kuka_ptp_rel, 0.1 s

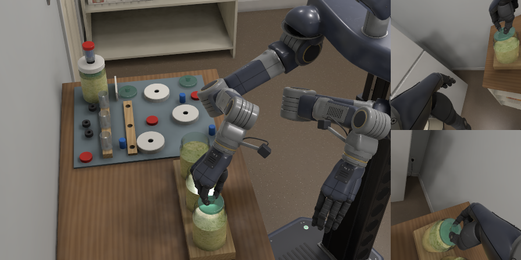R joints 2 73 -54 80 34 -94 44, 567 40 1061, 1 0 -100, 98 21 1, 5, tips 15 33 124, 16 62 125, 6 45 63, -10 43 56, -22 42 51. L joints -59 80 57 138 -77 -97 -50, 355 238 1083, 0 0 -100, -94 -34 0, 96, tips 15 12 123, 21 -106 124, 4 -106 125, -13 -107 122, -28 -104 102. Torso joints 592. Base. Camera 1108 816 2158, -40 -62 -67, -84 54 0

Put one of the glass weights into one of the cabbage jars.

R: PTP_REL {A1 0.24, A2 -0.86, A3 -0.37, A4 0.23, A5 -0.51, A6 0.60, A7 0.08}
R: GRIP(0.0)
